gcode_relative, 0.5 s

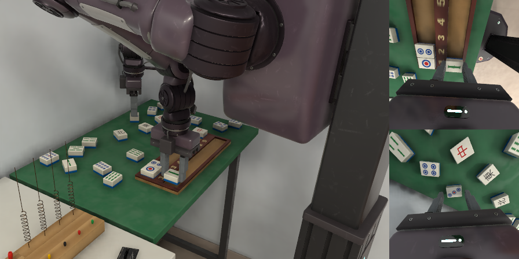R 638 -148 41, 0 0 -100, -72 69 0, 52. L 286 55 39, 0 0 -100, -98 -17 0, 39. Base. Camera -237 686 568, 53 -72 -44, -78 -62 6

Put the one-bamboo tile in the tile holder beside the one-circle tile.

T1 G91 G1 X0.7 Y-0.4 Z-18.5
T2 G91 G1 X-0.6 Y3.3 Z-9.2 A0.0 B0.0 C0.0 S29.9
